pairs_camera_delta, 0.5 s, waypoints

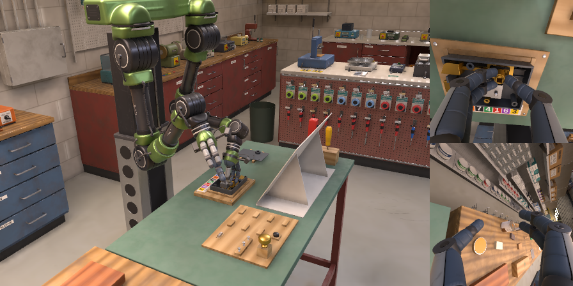R 10 77 1138, 30 67 -68, -29 -61 -74, 60, tips 0 -39 145, 12 38 146, -12 38 146. L 78 172 1783, 4 92 38, -49 35 -80, 10, tips 0 14 145, 12 -14 146, -12 -13 146. Base. Camera 1760, -3 -93 -38

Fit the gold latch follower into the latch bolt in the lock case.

R: position x=+0 y=+0 z=+0 grip=+1 thumb thumb_x=+0 thumb_y=+0 thumb_z=+0 index index_x=+0 index_y=+0 index_z=+0 middle middle_x=+0 middle_y=+1 middle_z=+1 | L: position x=+0 y=+7 z=+2 rotation rx=+0.5 ry=+0.0 rz=-0.5 grip=-4 thumb thumb_x=+0 thumb_y=-2 thumb_z=-1 index index_x=+0 index_y=+2 index_z=-1 middle middle_x=+0 middle_y=+2 middle_z=-1 | base forward=+0 left=+0 turn_left=+0.0
